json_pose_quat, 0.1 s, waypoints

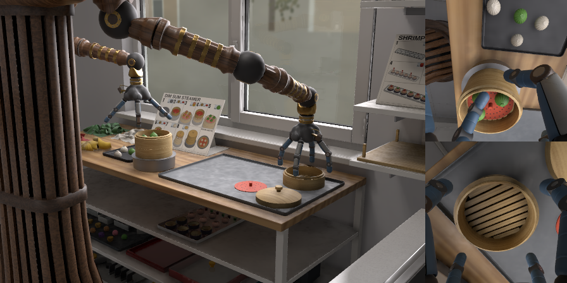R 682 -666 83, 0 0 -100, -6 100 0, 185, tips 0 -102 179, 103 0 179, 0 103 179, -103 0 179. L 577 120 195, 1 -1 -100, 74 67 0, 43, tips 0 31 179, 146 0 158, 0 -31 179, -146 0 158. Base. Camera -1127 -1369 670, 82 52 -25, 53 -85 0
{"right": {"position": [0.682, -0.666, 0.083], "rotation": [0.001, -0.031, 1.000, 0.000], "gripper": 0.185, "thumb": [0.000, -0.102, 0.179], "index": [0.103, 0.000, 0.179], "middle": [0.000, 0.103, 0.179], "ring": [-0.103, 0.000, 0.179]}, "left": {"position": [0.577, 0.120, 0.195], "rotation": [0.004, 0.407, 0.914, -0.002], "gripper": 0.043, "thumb": [0.000, 0.031, 0.179], "index": [0.146, 0.000, 0.158], "middle": [0.000, -0.031, 0.179], "ring": [-0.146, 0.000, 0.158]}, "base": [0.000, 0.000, 0.000]}

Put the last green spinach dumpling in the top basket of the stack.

{"right": {"position": [0.681, -0.667, 0.083], "rotation": [0.000, -0.029, 1.000, 0.001], "index": [0.102, 0.000, 0.179], "ring": [-0.102, 0.000, 0.179]}, "left": {"position": [0.599, 0.155, 0.161], "rotation": [0.021, 0.401, 0.916, -0.006], "index": [0.146, 0.000, 0.157]}}
